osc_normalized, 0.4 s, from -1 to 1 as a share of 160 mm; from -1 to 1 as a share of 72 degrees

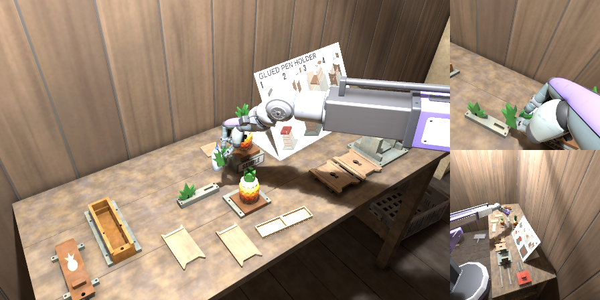R 524 595 154, -10 33 -94, 96 29 0, 0, tips 17 46 121, 17 61 122, 6 37 82, -8 28 64, -17 31 57. Base. Camera -199 818 756, 75 -23 -62, -29 -96 -1

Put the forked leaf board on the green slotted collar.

[-0.182, -0.421, 0.161, 0.002, 0.000, 0.014, 1.00, 0.000, 0.000, 0.000, 0.000, 0.000, 0.000, 0.000, 0.000, 0.000, 0.000, 0.000, 0.000, 0.000, 0.000, 0.000, 0.000, 0.000, 0.000]
